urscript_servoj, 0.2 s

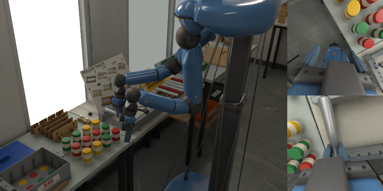R joints -44 35 51 0 -86 51, 479 170 85, 0 0 -100, -12 -99 0, 24. L joints 40 -15 127 0 -103 -1, 302 402 148, 13 11 -99, 64 -77 0, 94. Torso joints 777. Base. Camera -411 1544 1081, 42 -78 -47, -88 -48 2
servoj([-0.7674, 0.6159, 0.8902, 0.0025, -1.5065, 0.8894]) # right
rq_move(190) # right
servoj([0.6995, -0.2571, 2.2195, 0.0016, -1.7923, -0.0093]) # left
rq_move(0) # left
set_torso([0.777])
set_base([0.000, 0.000, 0.0000])

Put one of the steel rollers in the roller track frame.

servoj([-0.7674, 0.6229, 0.8644, 0.0018, -1.4871, 0.8895]) # right
rq_move(255) # right
servoj([0.7009, -0.2557, 2.2174, 0.0022, -1.7923, -0.0105]) # left
set_base([0.000, 0.000, -0.0002])
